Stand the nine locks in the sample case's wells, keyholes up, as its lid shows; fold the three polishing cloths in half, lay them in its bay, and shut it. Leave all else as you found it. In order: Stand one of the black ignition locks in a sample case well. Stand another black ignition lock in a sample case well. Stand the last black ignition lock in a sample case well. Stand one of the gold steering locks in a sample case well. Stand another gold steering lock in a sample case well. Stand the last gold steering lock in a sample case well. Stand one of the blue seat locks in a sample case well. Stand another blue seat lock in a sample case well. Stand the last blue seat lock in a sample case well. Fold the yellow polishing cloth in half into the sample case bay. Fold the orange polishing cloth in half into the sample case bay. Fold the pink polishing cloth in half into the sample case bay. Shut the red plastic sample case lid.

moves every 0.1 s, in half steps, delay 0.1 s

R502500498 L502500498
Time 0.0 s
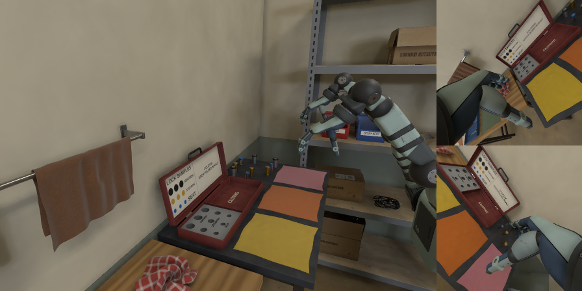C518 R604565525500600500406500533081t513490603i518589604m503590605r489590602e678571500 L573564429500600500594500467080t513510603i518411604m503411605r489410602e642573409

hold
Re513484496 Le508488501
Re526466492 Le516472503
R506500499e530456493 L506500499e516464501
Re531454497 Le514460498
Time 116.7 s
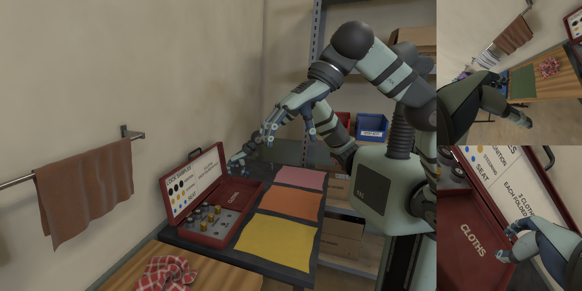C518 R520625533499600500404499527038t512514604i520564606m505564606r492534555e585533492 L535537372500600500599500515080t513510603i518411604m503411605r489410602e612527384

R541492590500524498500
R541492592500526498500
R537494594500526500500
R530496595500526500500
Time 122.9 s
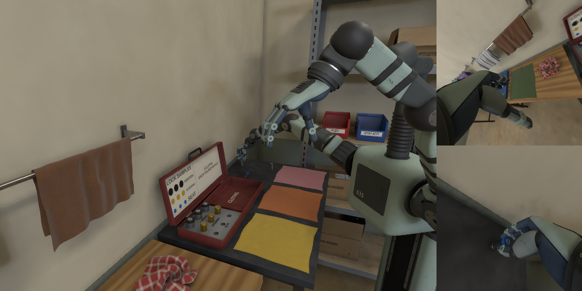C518 R535644625501600500434500575011t513525604i520548606m505549605r492534551e587570550 L535537372500600500599500515080t513510603i518411604m503411605r489410602e612527384

R502484498m500495498r500500498
R502472498t501510497r500501498
R503458496
R505440497
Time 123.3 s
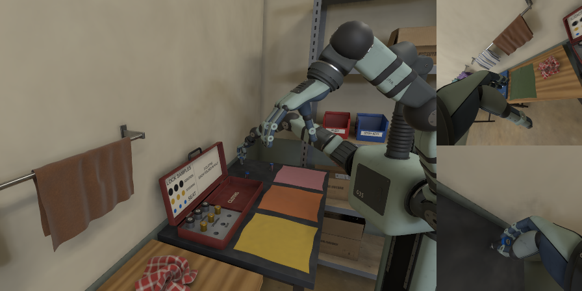C518 R535641625501600500434500575011t513525604i520548605m505549605r492534549e587569549 L535537372500600500599500515080t513510603i518411604m503411605r489410602e612527384

R503424496t501510497r500501499
R502430478500498500500i498494498m500494497
R504446444500494500500t501511497
R504464416500490500500e487430437
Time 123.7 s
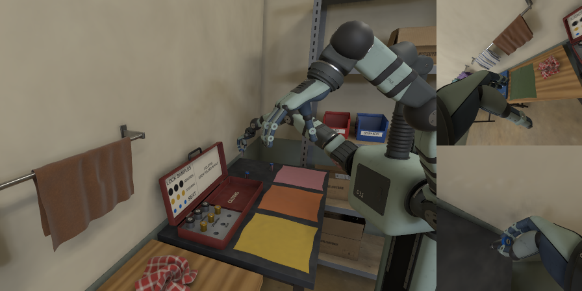C518 R535628623501600500434500575011t513525604i520548605m505549605r492536547e589560546 L535537372500600500599500515080t513510603i518411604m503411605r489410602e612527384

R505478401500488500500
R505488399500488498500
R503490399500488500500
R505492399498488500500
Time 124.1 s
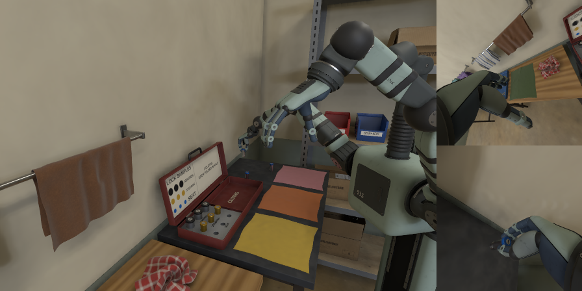C518 R535622603501600501428500569011t513525604i520548606m505549605r492536547e587545531 L534537371500600500599500515080t513510603i518411604m503411605r489410602e612527384

R505490399498490500500
R501490399500490500500
R499492398500488500500
R495492400500488500500
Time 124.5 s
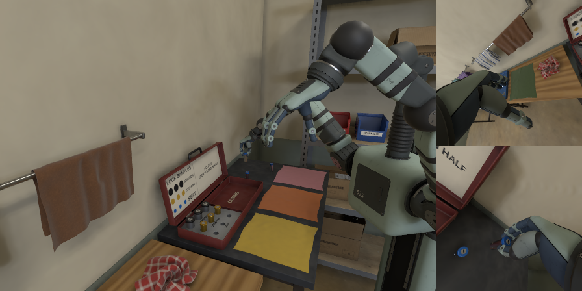C518 R536621581500600501422500563011t513525604i520548606m505549605r492536547e587536515 L535537372500600500599500515080t513510603i518411604m503411605r489410602e612527384

R489494401500486500500
R482496402500482500500
R478498403500478500500
R474498402500478500500
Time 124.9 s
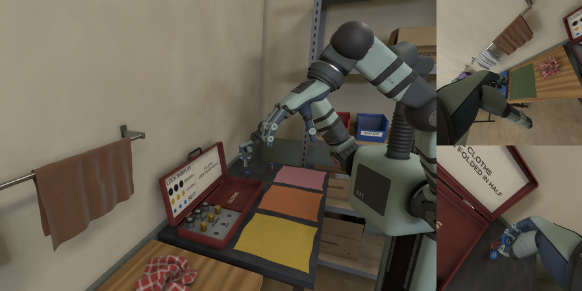C518 R532620559500600501415499553011t513525604i520548606m505549605r492536547e588531500 L535537372500600500599500515080t513510603i518411604m503411605r489410602e612527384

R472498404502478502500
R472500406502478502500
R472500406502480502500
R470500403502480502500e498508443
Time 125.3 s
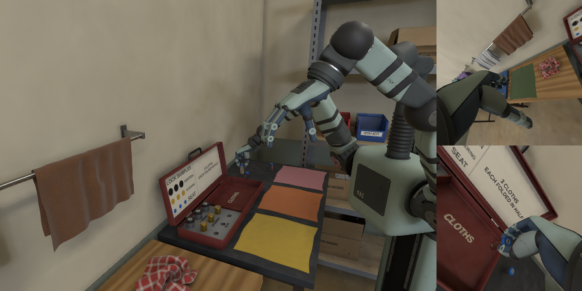C518 R526620538499600502408498538011t513525604i520548606m505549605r492536547e589530489 L535537372500600500599500515080t513510603i518411604m503411605r489410602e612527384

R472498406500480500500e497512445
R472500406500478500500e501512449
R472500406502478502500e503510458
R472500406502480502500e508500477
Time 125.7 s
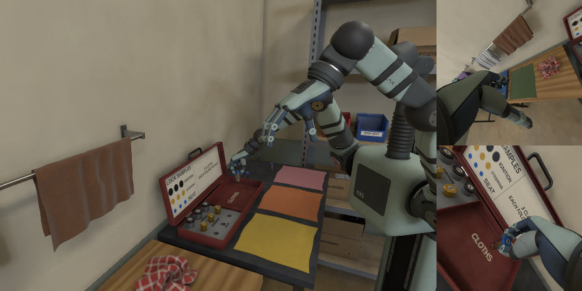C518 R519620516498600503403497523011t513525604i520548606m505549605r492536547e589532476 L535537371500600500599500515080t513510603i518411604m503411605r489410602e612527384

R472500406502480502500e511494496
R472498406502478502500e506496503
R470498405502478502500e500498510
R470498405502480502500t500511497i499494498m500495498e493502505
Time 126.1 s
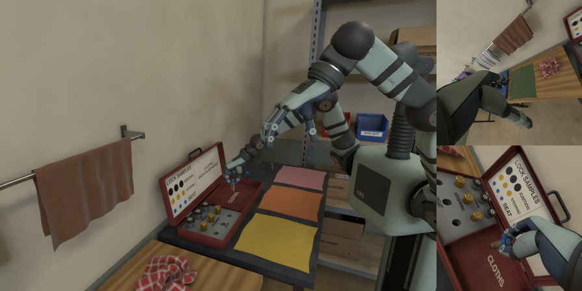C518 R512620495496600504400495507011t513525604i520548606m505549605r492536547e592532473 L535537371500600500599500515080t513510603i518411604m503411605r489410602e612527384

R472498406502480502500e488508498
R472500406502480502500e482512497
R471500408500480502500e478516500
R471500408500480502500e475520492
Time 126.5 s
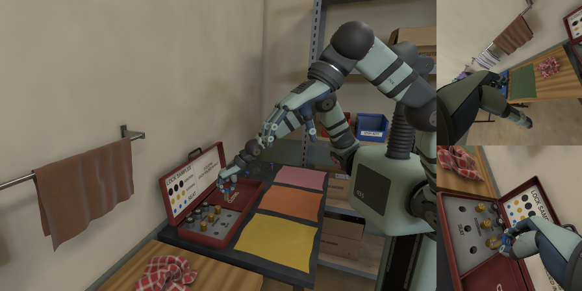C518 R504620474494600505401494491011t512525604i520548606m506549605r492536547e590533473 L535537371500600500599500515080t513510603i518411604m503411605r489410602e612527384

R472500414502480502500e473522491
R477500421502480502500e472522495
R481500434502482502500e475522492
R486512451502486502500e476526484
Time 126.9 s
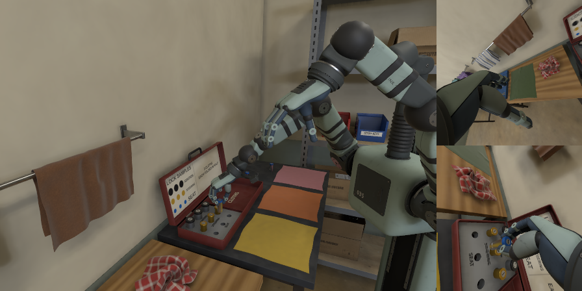C518 R498621455492600504403493476011t512525604i520548605m506549606r492536547e585537472 L535537371500600500599500515080t513510603i518411604m503411605r489410602e612527384

R492532466e474528487
R495542481e469528501
R499540494498500500500e473524505
R502538502e479522503
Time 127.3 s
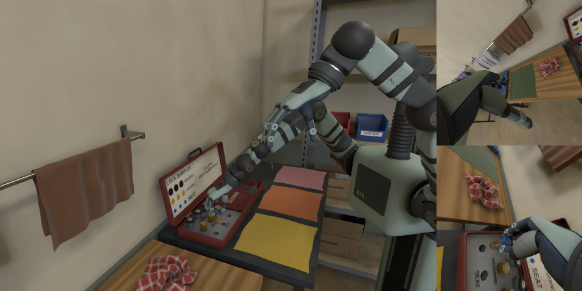C518 R495627446491599505405493470011t512525604i520548605m506549606r492536547e580542470 L535537371500600500599500515080t513510603i518411604m503411605r489410602e612526384

R502530502e484518499
R502522500
R502514500
R504508501
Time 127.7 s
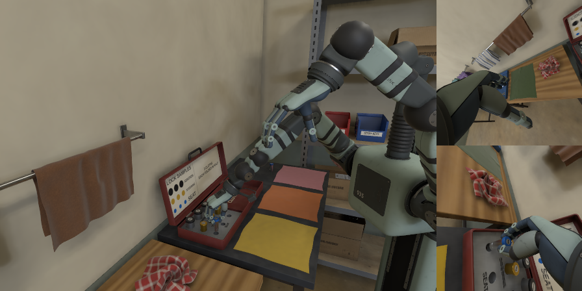C518 R495634446491600504405493470011t512525604i520548605m506549606r492536547e577545470 L535537371500600500599500515080t513510603i518411604m503411605r489410602e612527384

hold
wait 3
R502498502
R501498504
hold
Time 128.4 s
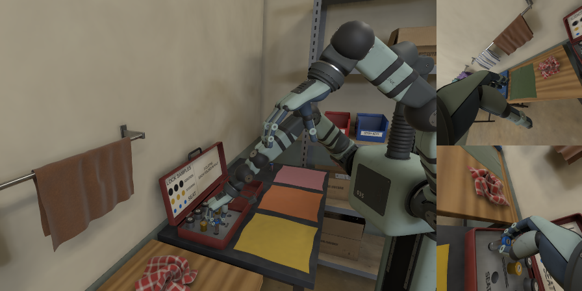C518 R495635446491600504405493470011t512525604i520548605m506549606r492536547e577546470 L535537371500600500599500515080t513510603i518411604m503411605r489410602e612527384

hold
hold
R500500502
R497502504498500500500
R499504504
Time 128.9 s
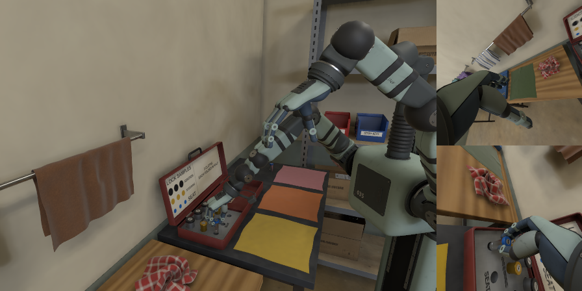C518 R494635447491600504405493470011t512525604i520548605m506549606r492536547e576546470 L535537371500600500599500515080t513510603i518411604m503411605r489410602e612527384

R502506502
R502506500
R502504500
R502504500t502511497i499495498m499494497
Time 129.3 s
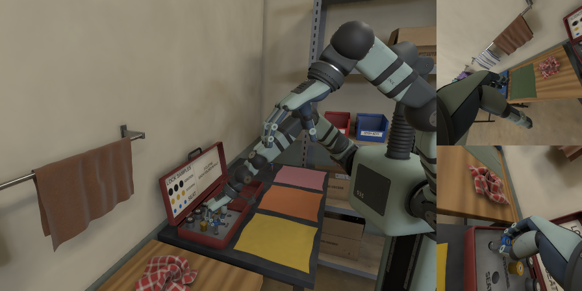C518 R494637447491600504405493470011t512525604i520548605m506549606r492536547e575547471 L535537371500600500599500515080t513510603i518411604m503411605r489410602e612527384

R504506501
R502506502
R502506502
hold
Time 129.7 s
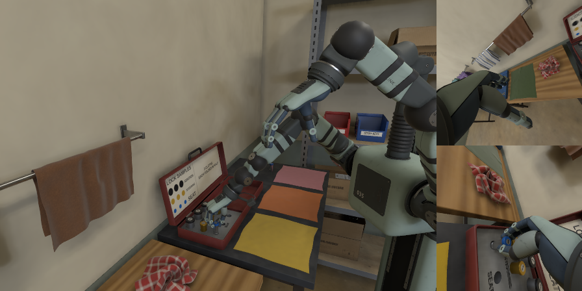C518 R494639447491600504405493470011t513525604i520548605m505549605r492536547e575547471 L535537371500600500599500515080t513510603i518411604m503411605r489410602e612527384

hold
R502498500
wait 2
R502500500
R502504500
R502508500
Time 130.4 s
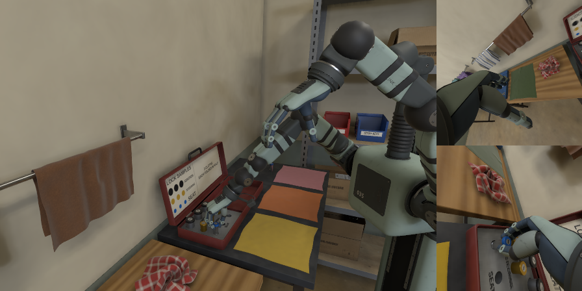C518 R494639447491600504405493470011t513525604i520548605m505549605r492536547e575548471 L535537371500600500599500515080t513510603i518411604m503411605r489410602e612527384

R502510500
R502510500
R502510500
R502508500
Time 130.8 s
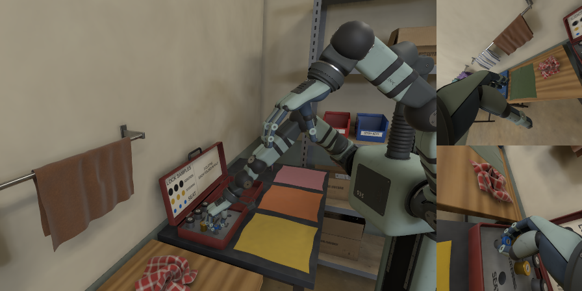C518 R494642447491600504405493470011t513525604i520548605m505549605r492536547e574549470 L535537371500600500599500515080t513510603i518411604m503411605r489410602e612527384

R502504500
hold
hold
Rt500508498i499496499m500496499
Rt500503500i500499500m500499500
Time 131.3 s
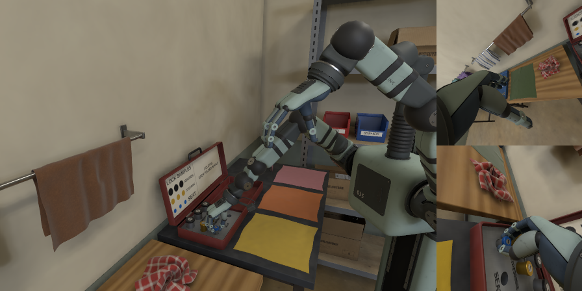C518 R494643447491600504405493470011t513525604i520548605m505549605r492536547e573550470 L535537371500600500599500515080t513510603i518411604m503411605r489410602e612527384

Rt500499500i500501500m500501500
hold
Rm500501499
Rt500499500i500501500
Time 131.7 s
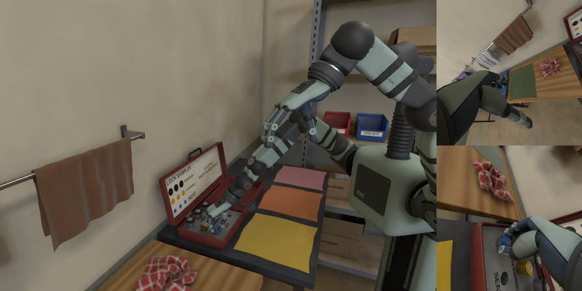C518 R494643447491600504405493470014t513523604i520550606m505550606r492536547e573550470 L535537371500600500599500515080t513510603i518411604m503411605r489410602e612527384

Rt500497500i500503500m500503500
Rt500493500i500510500m500509500r500499502
Rt500492500i500511500m500511500r500499504
Rt500495500m500508500r500498505
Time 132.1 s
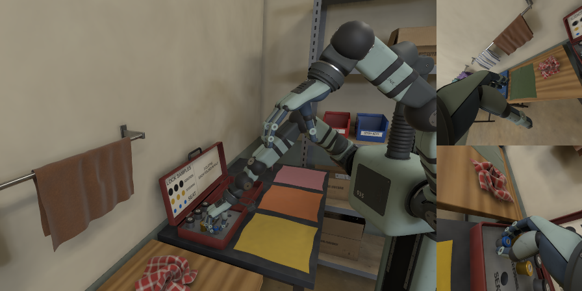C518 R494643447491600504405493470024t513519604i520555606m505556605r492535548e573550470 L535537371500600500599500515080t513510603i518411604m503411605r489410602e612527384

Rt500499500r500499505
Rt500502500r500499504
Rt500502500r500500503
hold
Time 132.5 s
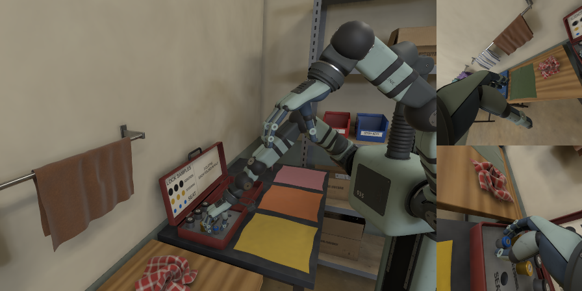C518 R494643447491600504405493470032t513517604i520561606m505561605r492534554e573550470 L535537371500600500599500515080t513510603i518411604m503411605r489410602e612527384

hold
R502492500t500497500i499503500m500503500r500500501
R504482501
R504468501
R504454503i500501500
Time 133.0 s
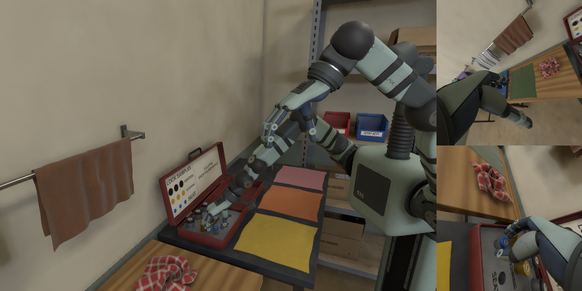C518 R494640447491600504405493470036t513515604i520564606m505564605r492534556e574549470 L535537371500600500599500515080t513510603i518411604m503411605r489410602e612527384

R508446512
R516444527500502500500
R528464549500512500500
R539486570498520500500
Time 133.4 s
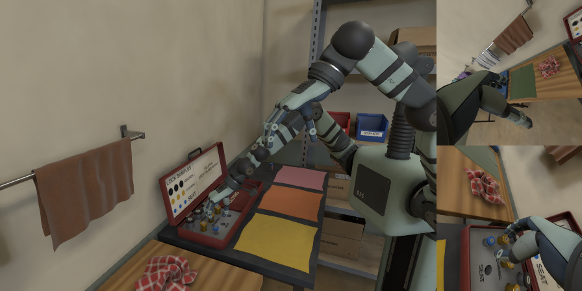C518 R497629451491600504404493472037t513515604i520564606m505564605r492534556e579542473 L535537371500600500599500515080t513510603i518411604m503411605r489410602e612527384

R543496580498520500500
R544498587498520498500
R546498587498520498500
R546498585500520498500
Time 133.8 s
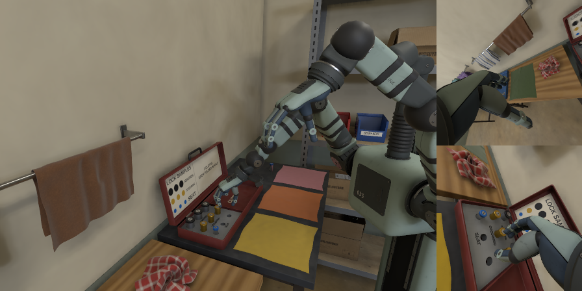C518 R506629469493600503401493488037t513515604i520564606m505564605r492534556e585535479 L535537371500600500599500515080t513510603i518411604m503411605r489410602e612527384

R546498585500520498500
R546498585498520500500
R546498585498520500500
R546498585500520498500
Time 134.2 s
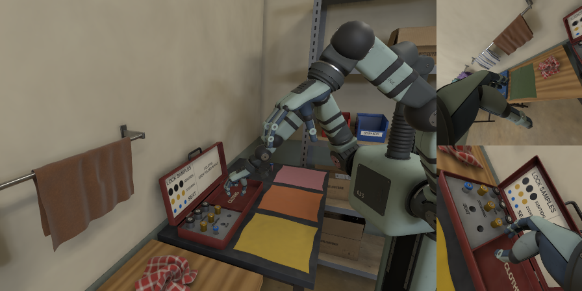C518 R516629488494600503400494503037t513515604i520564606m505564605r492534556e591529488 L535537371500600500599500515080t513510603i518411604m503411605r489410602e612527384

R546498587500520498500
R546496585500520500500
R546496585500520500500
R546498585498520498500
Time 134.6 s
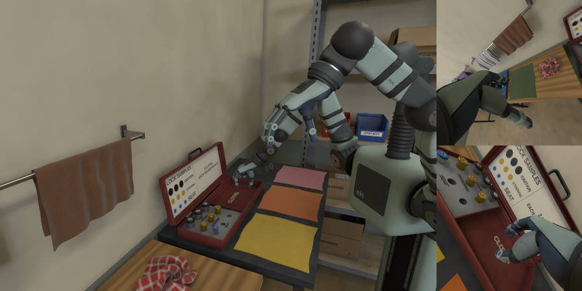C518 R527628507495600504402494518037t513515604i520564606m505564605r492534556e596526496 L535537371500600500599500515080t513510603i518411604m503411605r489410602e612527384

R546498585498520498500
R546498585500520500500e518496523
R547498583500520500500e507496497
R545498583498520498500e495500483
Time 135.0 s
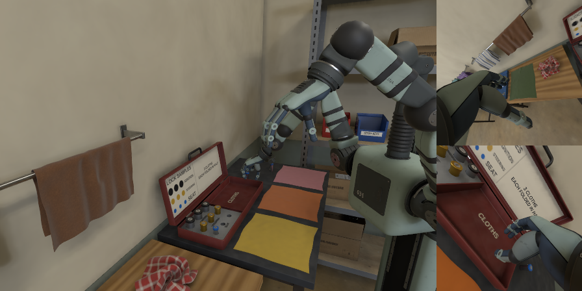C518 R537628526496600503406496533037t513515604i520564606m505564605r492534556e602524505 L535537372500600500599500515080t513510603i518411604m503411605r489410602e612527384

R547498583498520498500e485504483
R544498585500520500500e478508488
R546498585500520500500e471512493
R546498585498520500500e465516500
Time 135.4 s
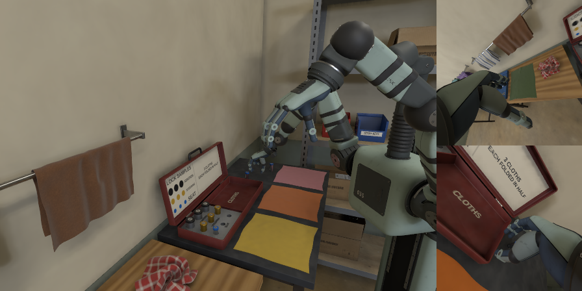C518 R547628545498600503412497547037t513515604i520564606m505564605r492534556e600525502 L535537371500600500599500515080t513510603i518411604m503411605r489410602e612527384

R546498585498520500500e460520507
R547498583500520498500e470518521
R546496585500522498500e487514538
R546498585498522500500e485518542
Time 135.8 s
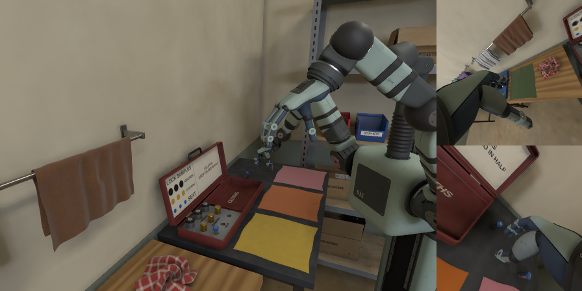C518 R557628564499600502420498560037t513515604i520564606m505564605r492534556e593529505 L534537372500600500599500515080t513510603i518411604m503411605r489410602e612527384

R548498585498520500500e488520545
R547498583500520500500
R545496583500520500500
R545496581500520498500
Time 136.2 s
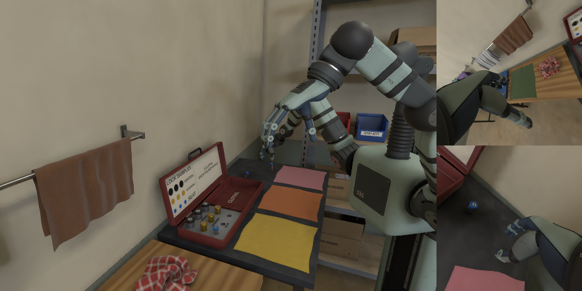C518 R567628583500600501431499572037t513515604i520564606m505564605r492534556e593532515 L535537372500600500599500515080t513510603i518411604m503411605r489410602e612527384

R539498566500520498500
R532502552500518500500
R523514541500512500500
R519526534
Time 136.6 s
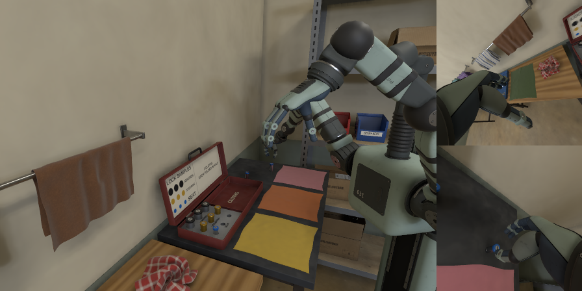C518 R575629597501600500442500581037t513515604i520564606m505564605r492534556e595535525 L535537372500600500599500515080t513510603i518411604m503411605r489410602e612527384

R513530520
R507530507
R504522501
R502514498
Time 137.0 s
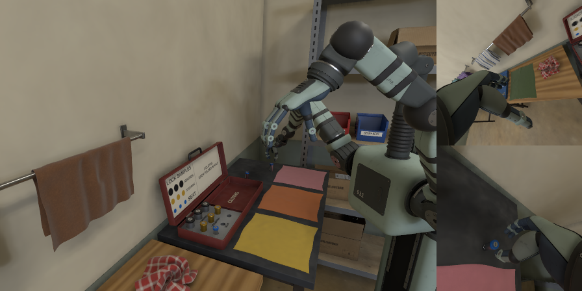C518 R577636601501600500442501582037t513515604i520564606m505564605r492534556e595539531 L535537372500600500599500515080t513510603i518411604m503411605r489410602e612527384

R500506498
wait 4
R503498496
hold
hold
